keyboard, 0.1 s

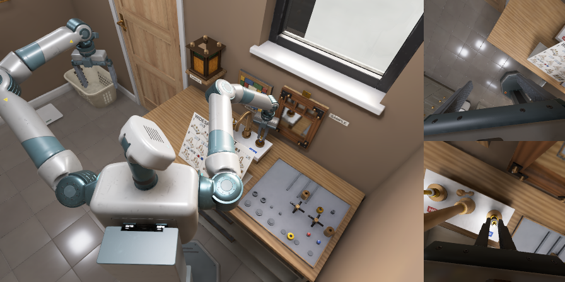R 312 1143 958, 0 100 0, 90 0 -44, 22. L -492 765 942, 0 100 0, 100 0 -2, 128. Base. Camera 1279, 2 78 63, 100 -2 0

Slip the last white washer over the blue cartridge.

R> x22
